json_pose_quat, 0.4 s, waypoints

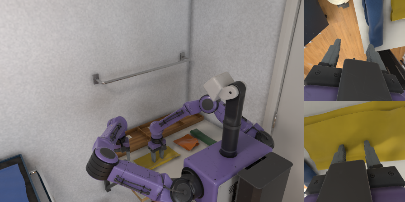R 529 8 14, 0 0 -100, 1 -100 0, 45. L 483 263 151, 0 0 -100, -42 -91 0, 64. Base. Camera -462 694 1001, 74 -49 -45, -57 -82 -3
{"right": {"position": [0.529, 0.008, 0.014], "rotation": [0.000, 1.000, 0.005, -0.002], "gripper": 0.045}, "left": {"position": [0.483, 0.263, 0.151], "rotation": [0.001, 0.977, -0.213, 0.000], "gripper": 0.064}, "base": [0.000, 0.000, 0.000]}

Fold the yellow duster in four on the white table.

{"right": {"position": [0.528, 0.008, 0.012], "rotation": [-0.001, 1.000, 0.008, -0.002]}, "left": {"position": [0.483, 0.262, 0.152], "rotation": [0.000, 0.977, -0.214, 0.000]}, "base": [0.000, 0.000, 0.001]}
